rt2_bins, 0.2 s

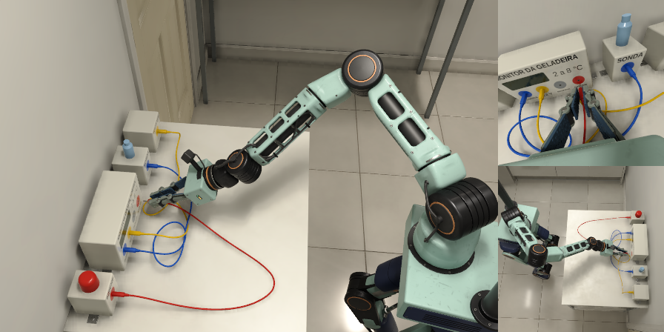R 740 -2 65, 81 15 -57, 18 -98 0, 10. Base. Camera 295 728 1184, 17 -62 -77, -96 -27 1

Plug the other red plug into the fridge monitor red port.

0 134 131 129 128 128 128 245 128 128 128
